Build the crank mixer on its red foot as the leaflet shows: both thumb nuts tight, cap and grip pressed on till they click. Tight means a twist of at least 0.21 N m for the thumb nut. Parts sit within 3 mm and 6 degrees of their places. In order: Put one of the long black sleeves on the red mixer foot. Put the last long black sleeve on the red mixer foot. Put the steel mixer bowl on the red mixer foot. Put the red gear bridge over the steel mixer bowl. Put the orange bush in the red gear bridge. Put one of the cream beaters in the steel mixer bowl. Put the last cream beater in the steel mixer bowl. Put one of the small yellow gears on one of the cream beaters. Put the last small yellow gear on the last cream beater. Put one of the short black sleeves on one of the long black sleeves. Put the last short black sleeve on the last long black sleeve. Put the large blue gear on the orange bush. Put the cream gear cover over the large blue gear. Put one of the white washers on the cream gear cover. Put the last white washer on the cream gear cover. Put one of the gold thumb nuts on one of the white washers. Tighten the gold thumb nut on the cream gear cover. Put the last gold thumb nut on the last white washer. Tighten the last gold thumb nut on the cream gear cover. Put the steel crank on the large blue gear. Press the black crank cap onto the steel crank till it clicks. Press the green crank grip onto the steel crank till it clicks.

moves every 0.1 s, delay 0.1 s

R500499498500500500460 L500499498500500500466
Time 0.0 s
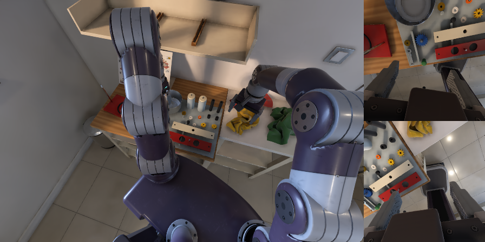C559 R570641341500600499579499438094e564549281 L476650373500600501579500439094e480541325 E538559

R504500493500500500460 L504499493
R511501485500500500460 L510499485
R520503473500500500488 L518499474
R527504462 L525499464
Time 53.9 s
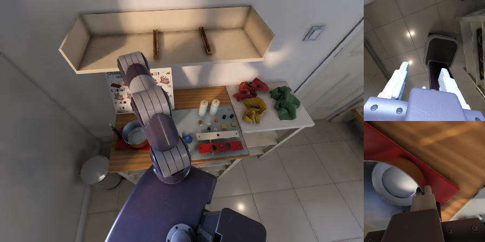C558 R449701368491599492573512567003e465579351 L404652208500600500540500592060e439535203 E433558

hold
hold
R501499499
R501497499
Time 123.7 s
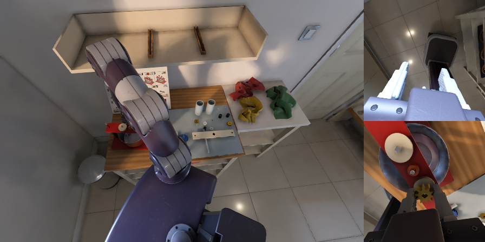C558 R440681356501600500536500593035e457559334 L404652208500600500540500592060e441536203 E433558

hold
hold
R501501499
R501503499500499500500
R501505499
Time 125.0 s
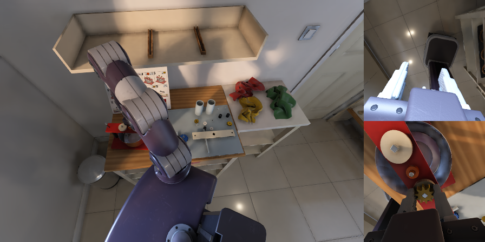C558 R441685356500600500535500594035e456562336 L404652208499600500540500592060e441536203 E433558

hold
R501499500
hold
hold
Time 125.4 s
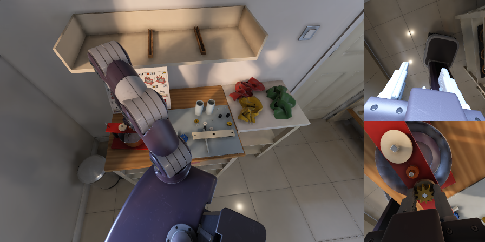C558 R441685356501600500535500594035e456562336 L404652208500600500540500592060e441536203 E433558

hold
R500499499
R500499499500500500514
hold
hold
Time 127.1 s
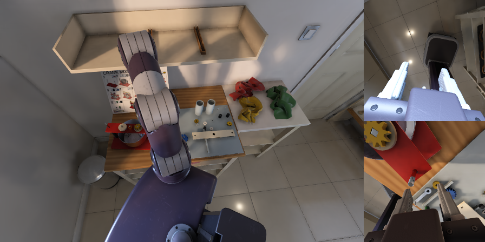C558 R476684352500600500552500585049e479558342 L404652208500600500540500592060e441536203 E433558

R555510500500509499500e544510507 Le499500500
R554510503500508500500
R553508508500508500500
R553507511500508500500
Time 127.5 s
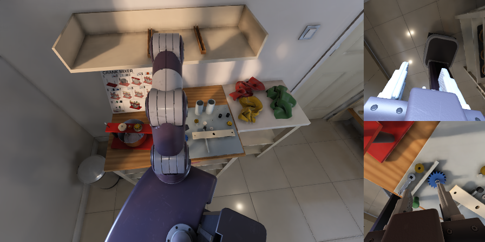C558 R499689353500600499562501578049e498562347 L404651208499600500540500592060e441536203 E433558

R554507512500509499500
R554508513500509499500
R554507513501508499500
R554507513501508500500
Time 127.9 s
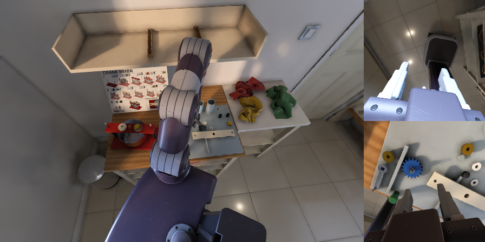C558 R521693357500600499572501570049e517567348 L404652208499600500540500592060e441536203 E433558

R554508514501508500500
R554508516501508499500
R553509515500508499500
R551509517500508499500
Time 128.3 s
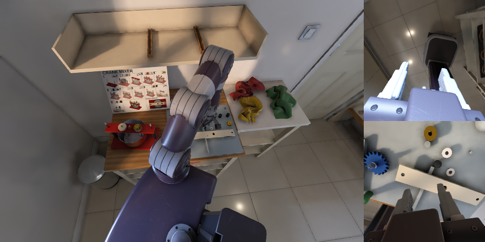C558 R543697363499600499579501561049e532573346 L404651208499600500540500592060e440536203 E433558

R551509520500508499500
R550509521500508499500
R550509522501508499500
R548509522501507498500
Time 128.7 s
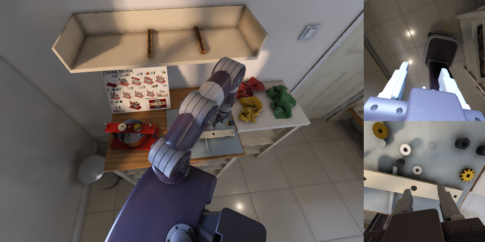C558 R564702371498600499586502551049e542584345 L403651208499600500540500592060e440536203 E433558

R547508522500507498500
R542508520500507499500
R533509516501505499500
R522511510501503499500
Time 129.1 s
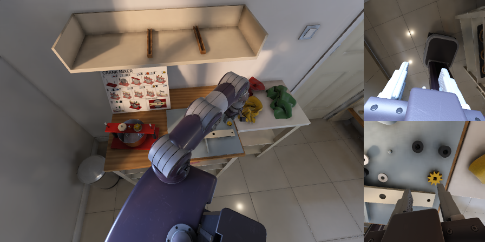C558 R582705379499600499590502543049e548598345 L403651208499600500540500592060e440536203 E433558

R511511506501502499500
R504509503e498517498 Le499500500
Re497510498 Le498499500
hold
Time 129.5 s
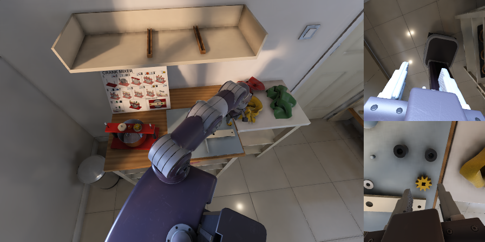C558 R585709381499600499591501541049e549606344 L403651207499600500540500592060e440535203 E433558

hold
hold
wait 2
R498499500
R497499500
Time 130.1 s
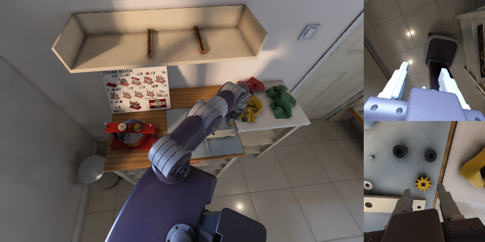C558 R585709381500600499591501541049e549606344 L403651208499600500540500592060e440535203 E433558

hold
hold
hold
R499507499
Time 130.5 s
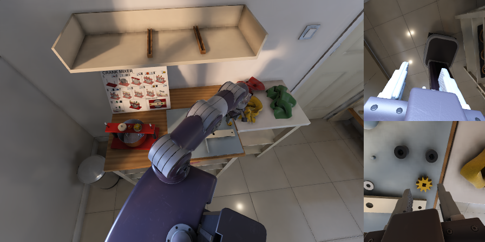C558 R585709381500600499591501541049e548606344 L403651208499600500540500592060e440535203 E433558

R499515499
R499519499500500499500
R500518500
R499515500
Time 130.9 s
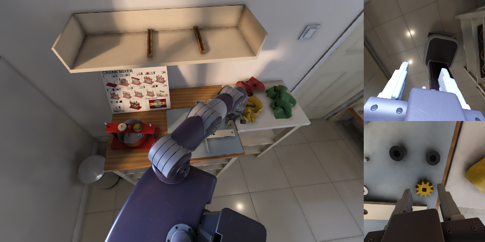C558 R585717381500600499591500541049e548613344 L403651208499600500540500592060e440535203 E433558

R499509500
R499503499
hold
hold
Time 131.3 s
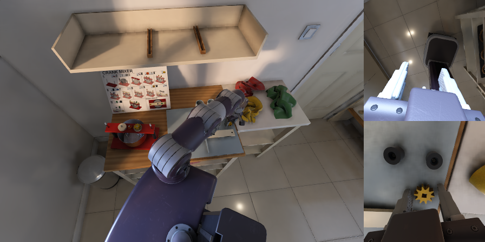C558 R585720381500600499591500541049e548616344 L403651208499600500540500592060e440535203 E433558

R499499500500500500460
R499499500500500500460
R499499500500500500460
R499499499500500500490
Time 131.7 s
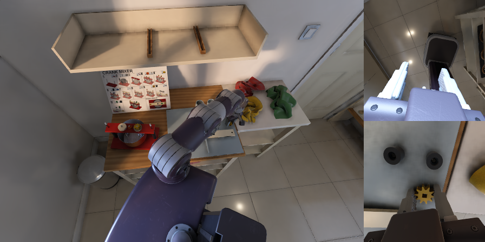C558 R585720381500600499591500541035e548616344 L403651208499600500540500592060e440535203 E433558

R499499499500500500490
R499499499500500500490
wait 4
R498490499
R494481498
R483478494
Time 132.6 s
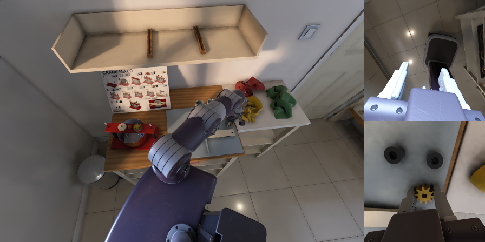C558 R584717381500600500591500541035e548611344 L403651207499600500540500592060e440535203 E433558

R469482488500499500500
R458482483
R451481481499499501500
R448480480499499501500
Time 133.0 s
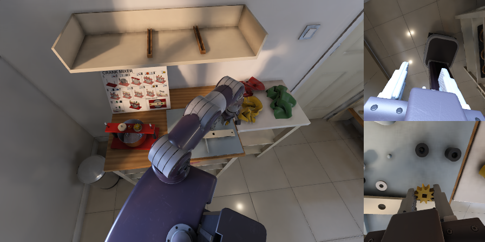C558 R571710376501600500591499542035e542593345 L403651208499600500540500592060e440535203 E433558

R448481480499498501500
R448481480
R448481480499499501500
R448481480499498501500
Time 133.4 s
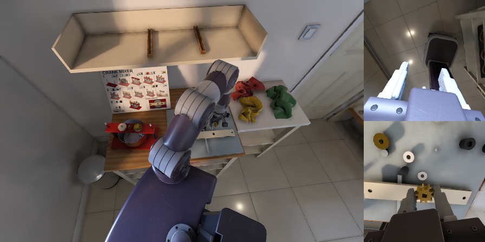C558 R549701368501600500590499544035e531578345 L403651208499600500540500592060e440535203 E433558

R449482480
R448482480500499501500
R448482480500499501500
R449481480500498501500
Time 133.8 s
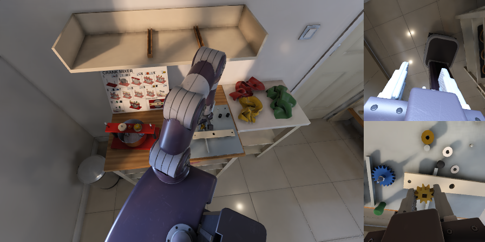C558 R527694360501600500589499546035e517568344 L404651208499600500540500592060e440535203 E433558

R448481480499498501500
R448482480
R448482480499499501500e460482485 Le499500500
R448482480499498501500
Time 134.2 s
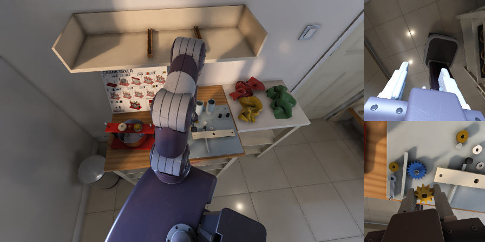C558 R506686352501600500588500547035e501559339 L404651208499600500540500592060e440535203 E433558

R447484481
R447486484500498500500
R445488486
R444491489499498500500
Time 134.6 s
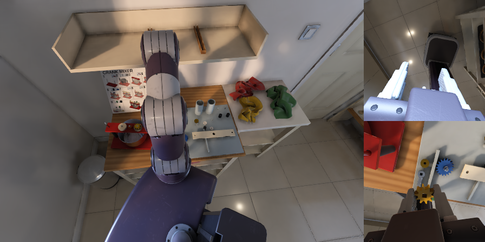C558 R484680345500600500587500550035e483553335 L404651208499600500540500592060e440535203 E433558

R443495490
R442497491500498500500
R442498491
R442499493500499501500
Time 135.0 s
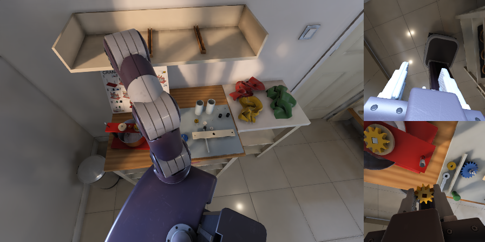C558 R460678341502600500585499552035e465553328 L404651208499600500540500592060e441535203 E433558

R442500495500498501500
R442499503
R445499512499499501500
R453500524499499501500
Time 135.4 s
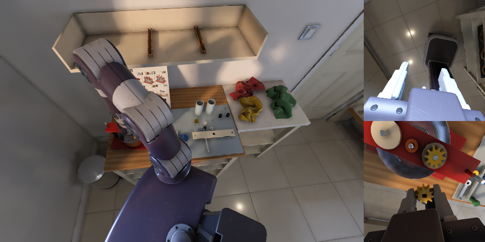C558 R436678341502600500584498553035e453556324 L404651208499600500540500592060e441535203 E433558

R460500533
R470499533500499501500
R477499528501499501500
R486502517
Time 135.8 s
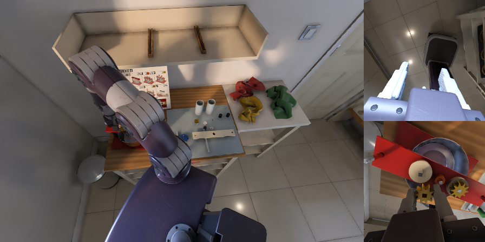C558 R421678354502600499584499555035e448563329 L404651208499600500540500592060e441535203 E433558

R494504508
R498503503
hold
hold
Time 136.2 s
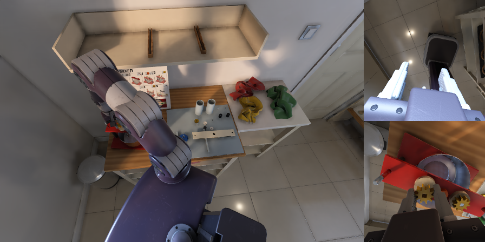C558 R418680357501600500584499555035e447565330 L404651208499600500540500592060e441535203 E433558

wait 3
R502499499
hold
R502499499
hold
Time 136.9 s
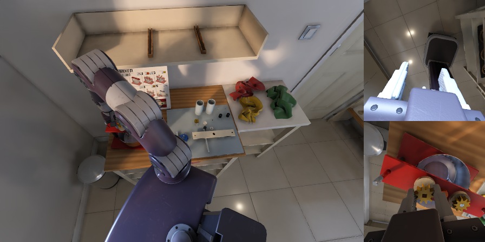C558 R418680357501600500584499555035e447565330 L404651208500600500540500592060e441535203 E433558

hold
hold
R501501500
R501503500499500501500
R501504499
